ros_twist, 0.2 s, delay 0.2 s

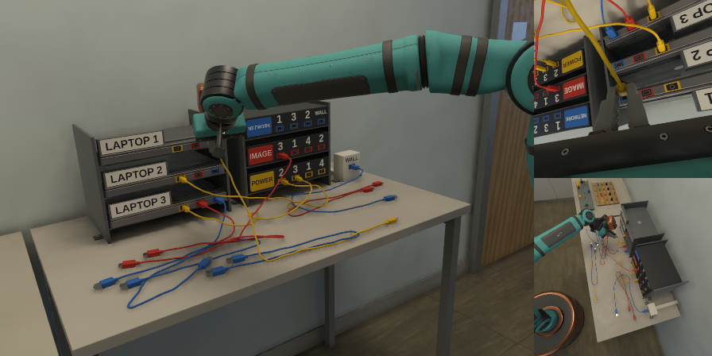R 704 491 225, 75 -10 -65, 12 99 -1, 12. Camera -329 789 471, 88 -37 -30, -40 -92 -5

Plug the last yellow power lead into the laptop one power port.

twist: {linear: {x: 0.068, y: 0.051, z: -0.018}, angular: {x: 0.00, y: -0.01, z: 0.24}}
gripper: {position: 0.000}
